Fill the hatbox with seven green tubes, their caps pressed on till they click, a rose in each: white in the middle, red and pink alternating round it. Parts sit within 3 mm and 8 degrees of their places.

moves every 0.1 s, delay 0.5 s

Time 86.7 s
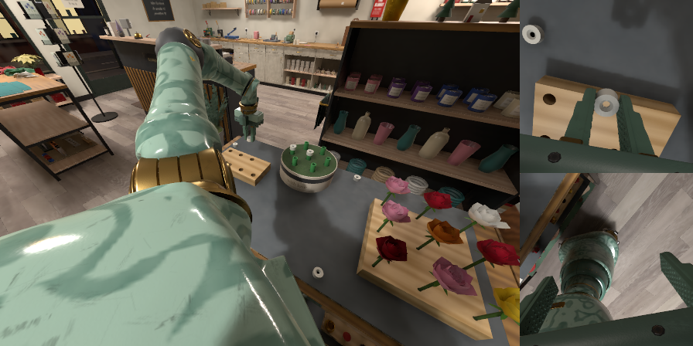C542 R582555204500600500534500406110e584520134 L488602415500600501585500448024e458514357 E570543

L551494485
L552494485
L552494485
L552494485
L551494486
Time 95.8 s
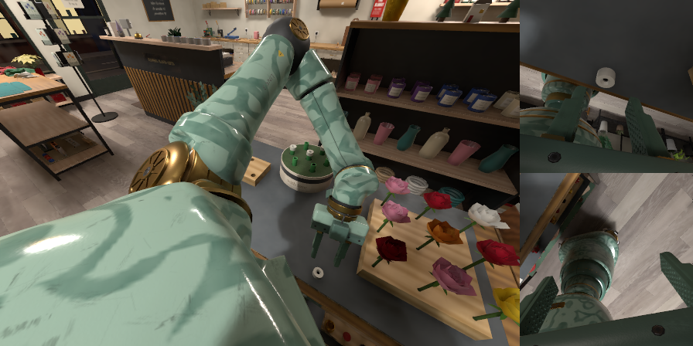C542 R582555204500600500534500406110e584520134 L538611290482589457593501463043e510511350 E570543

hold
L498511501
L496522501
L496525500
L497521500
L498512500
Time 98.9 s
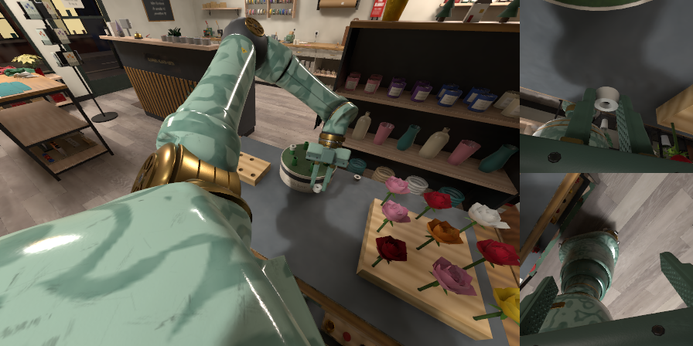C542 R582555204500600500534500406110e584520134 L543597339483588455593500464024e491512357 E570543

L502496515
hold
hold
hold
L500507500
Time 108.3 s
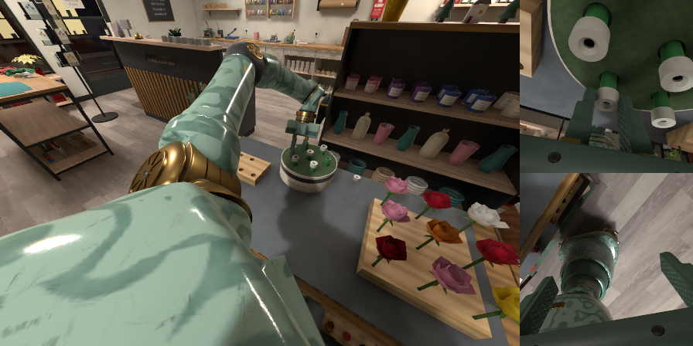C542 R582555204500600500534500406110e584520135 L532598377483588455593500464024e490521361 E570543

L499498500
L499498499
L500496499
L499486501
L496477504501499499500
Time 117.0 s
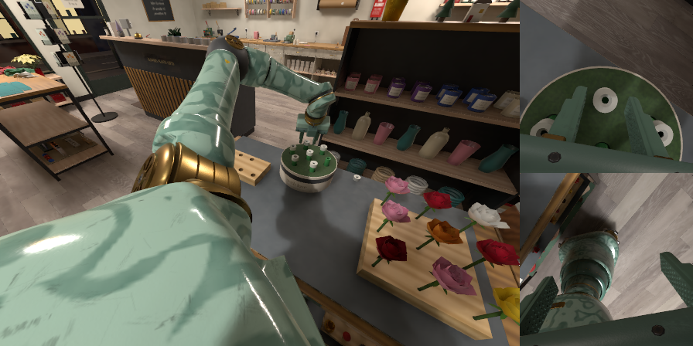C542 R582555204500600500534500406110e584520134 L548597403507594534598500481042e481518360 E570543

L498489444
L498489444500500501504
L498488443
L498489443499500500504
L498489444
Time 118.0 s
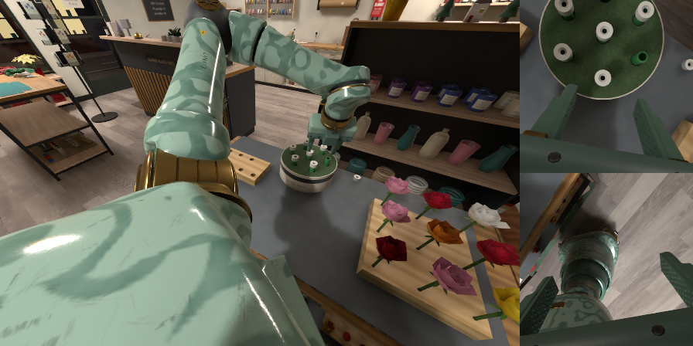C542 R582555204500600500534500406110e584520134 L546578359507593536598500480061e475504355 E570543

L498492456498500500500e521489487
L498494467e516494491
L499497482
L500499494499500500503
L500500499
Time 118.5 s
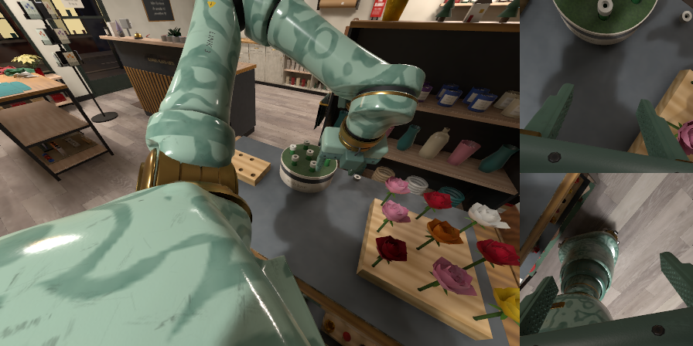C542 R582555204500600500534500406110e584520134 L545571329507593536598500480068e487493347 E570543

hold
hold
hold
R499497500 L499497499e499494496
R499491500e496488498 L499491500e496481489
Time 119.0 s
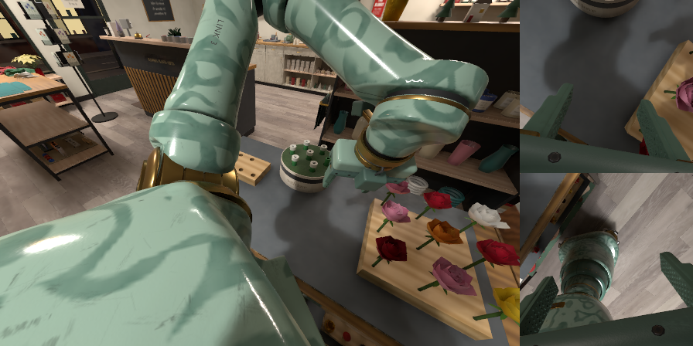C542 R582555204500600500534500406110e584520134 L545569315507593535598500480071e494489342 E570543

R498483499e493478497 L499482500e494468484
R498476499500500499500e492472497 L498475499e493462482
R499472499e492469499 L498472499e492462482
R500474500e493472499 L500475500e493467485
R500478500e494476499 L501478501e496472489
R501480500e495478499 L500480500e498477494
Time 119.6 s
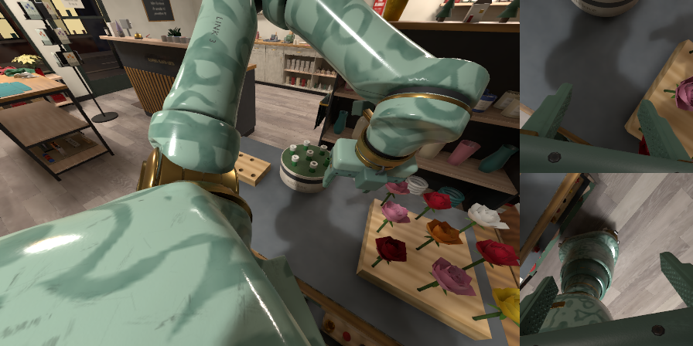C542 R582555204500600500534500406110e584519134 L545569315507594534598500480071e493486340 E570543

R500481500e495478499 L500481500e499480498
R500482501e496478499 L500482500e501482500
R500487501e497481499 L500487500e504483501
R501494500e498489499
L500499500
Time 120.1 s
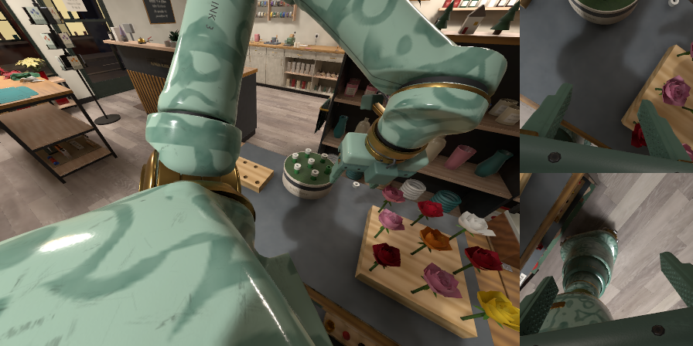C542 R586553205501600500534500406110e584515135 L548567316507594534598500481071e493479334 E570543

hold
hold
R499499500
hold
B499501507
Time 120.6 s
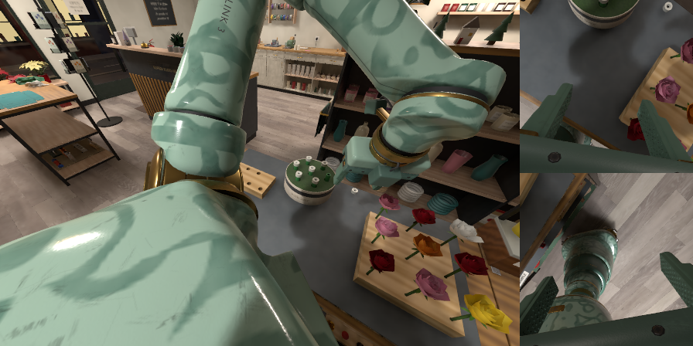C542 R589556206501600500534500406110e585516136 L552570317507594534598500481071e498481334 E570542

R500500500500500501500 L500500500 B499504518
B498507531
B497509543
B495511554
B495513562
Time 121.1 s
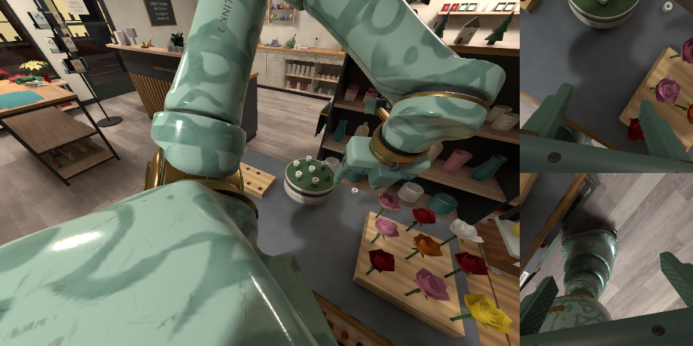C542 R589555206501600500534500406110e585516136 L552569317507594534598500481071e497481334 E570543

B494514569
B494515574
B494516576
B494516576
R499499500 B493515573
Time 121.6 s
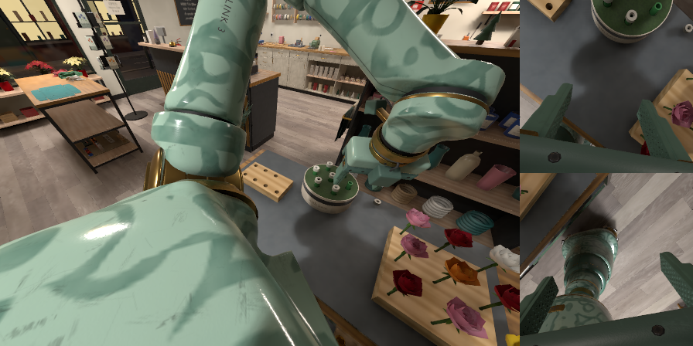C542 R589556206500600500534500406110e585516136 L552569317507594534598500481071e497481334 E570543

B494514569
B495513562
B496511553
B497509542
B498507531
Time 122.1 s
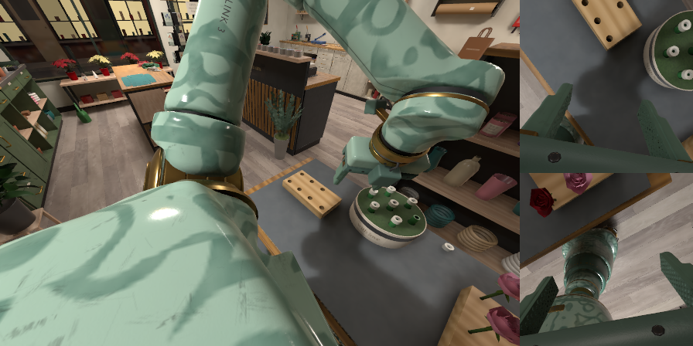C542 R589556206500600500534500406110e585516135 L552569317507594534598500480071e497481334 E570543

B498504518
B499502508
B501502510
B502504521
B502507534
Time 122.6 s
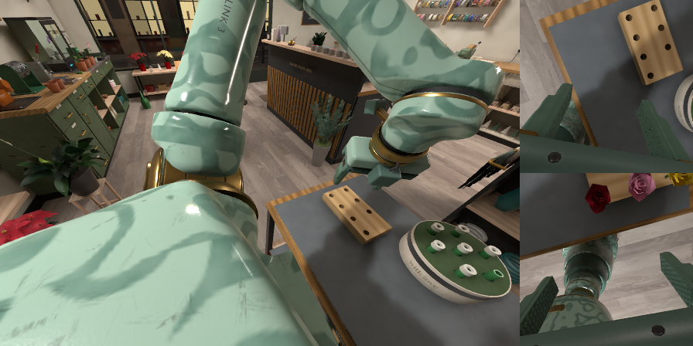C542 R589555206500600500534500406110e585516135 L552569317507594534598500480071e497481334 E570543

B503510546
B504512557
B504514565
B504515571
B504516575
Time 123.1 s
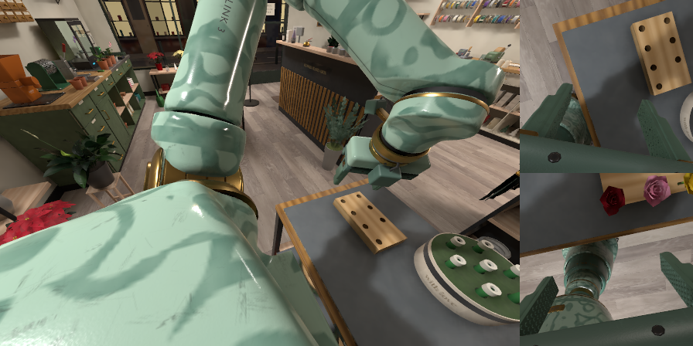C542 R589556206500600500534500406110e585516137 L552569317507594535598500480071e497481335 E570543

B504517577
B505517576
B505515572
B504514566
B503513559
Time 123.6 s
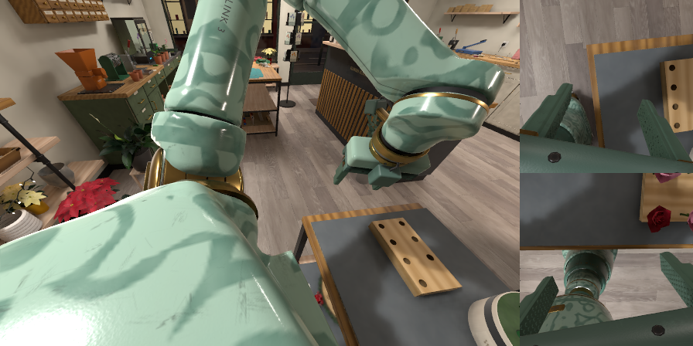C542 R589556206500600500534500406110e585516136 L552569317507594534598500480071e497481335 E570543

B503511550
B502508539
B502506527
B501503514
hold
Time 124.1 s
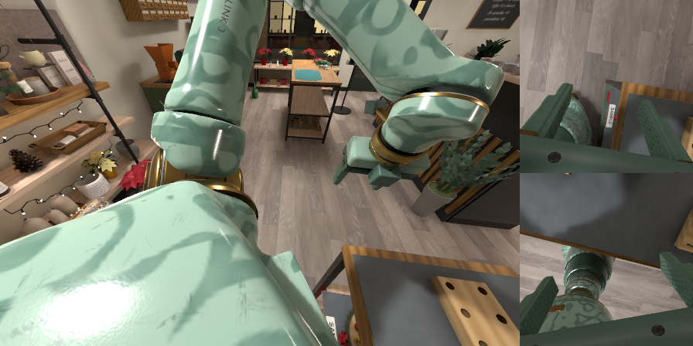C542 R589555206500600500534500406110e587516138 L552569317507594534598500480071e494481335 E570543

hold
hold
hold
hold
hold
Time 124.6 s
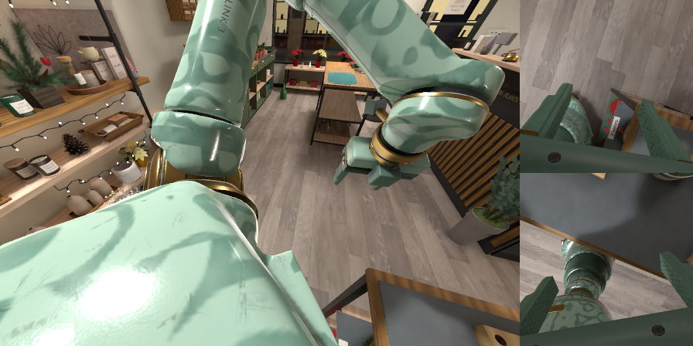C542 R589555206500600500534500406110e585516136 L552569317507594534598500480071e497481334 E570543

hold
E498500
E488500
E468498
E443496
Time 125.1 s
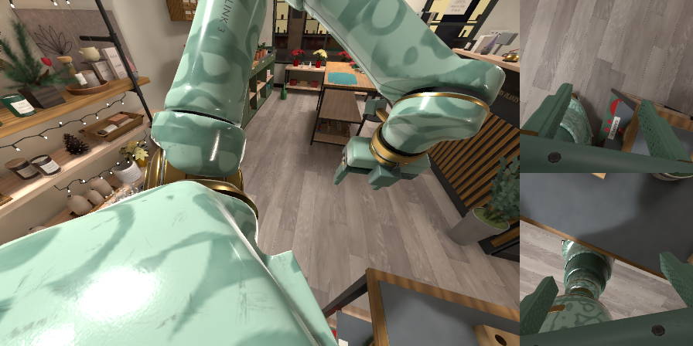C542 R589555206500600500534500406110e585516136 L552569317507594534598500480071e497481334 E570543

E417494
E392492
E370490
E351489
E337488
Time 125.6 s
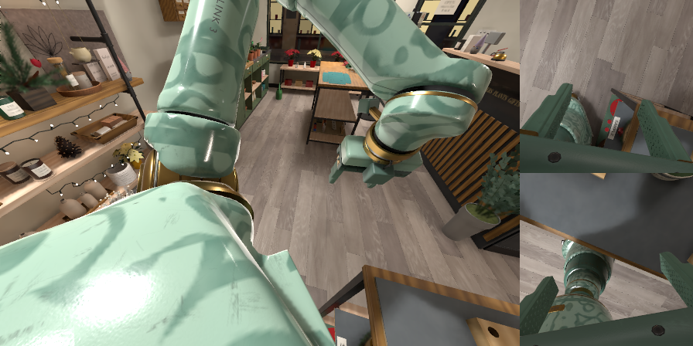C542 R590556210500600500538500408110e589516140 L548569320505594535599500485071e492481334 E567542

E327487
E322486
E322486
E326487
E336488
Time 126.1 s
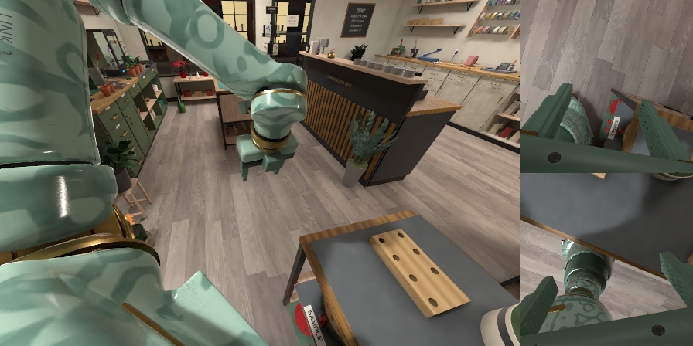C540 R585556263500600500583500444110e623517203 L490570331485594532591500542071e436482313 E534540

E351489
E370490
E392492
E417494
E445496
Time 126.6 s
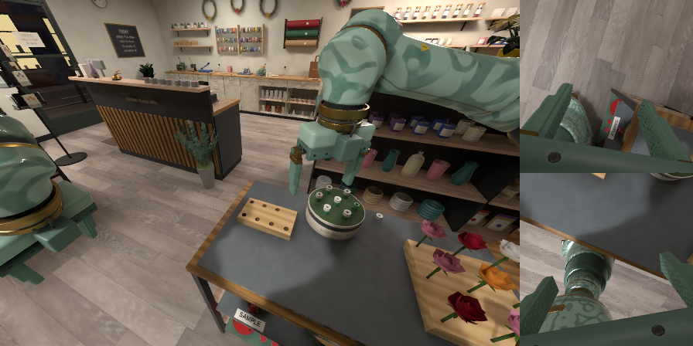C536 R521558318500600500594500534110e592518314 L410572281466594507519500598071e393484226 E480536

hold
hold
hold
hold
hold
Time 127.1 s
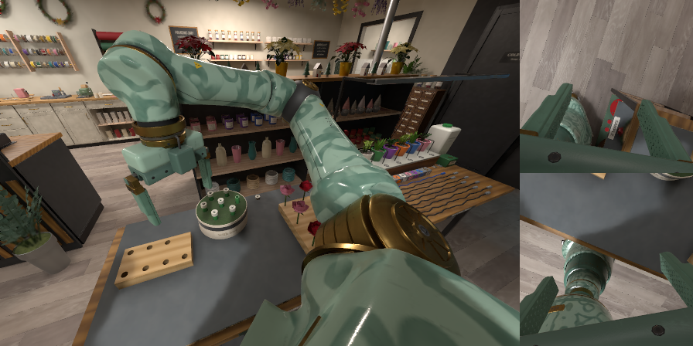C533 R458559312500600500551500586110e516519353 L397573212469594483453500588071e418485159 E440533

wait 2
R502496507500502501500
R503495517501503501493
R505508529501506502500
R507523539502508503494
R508532544502509504500
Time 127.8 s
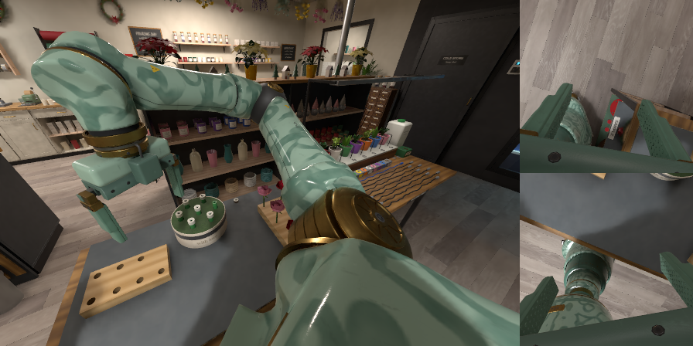C532 R450559307500600500542500591110e503520354 L399573202471594480444500583071e425485151 E434532

R508533544503509504495
R507533544503509503500
R507533544503509503495
R508533544503509503500
R508532545503509503494
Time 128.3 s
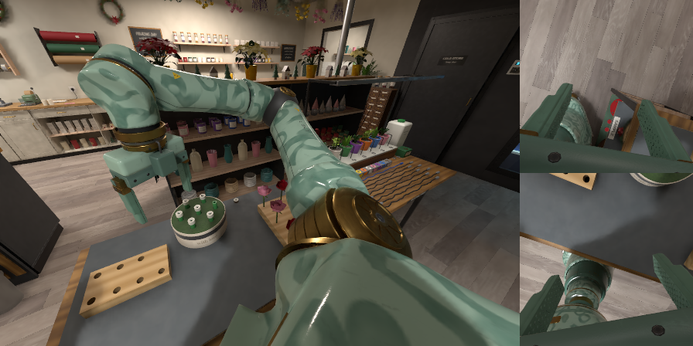C532 R452563319497600501549500587096e512524357 L399573202471594480444500583071e425485151 E434532

R508533545503509503500
R508533545504509504495
R508533544504510503500
R507532544504510503494
R507532545504509503500
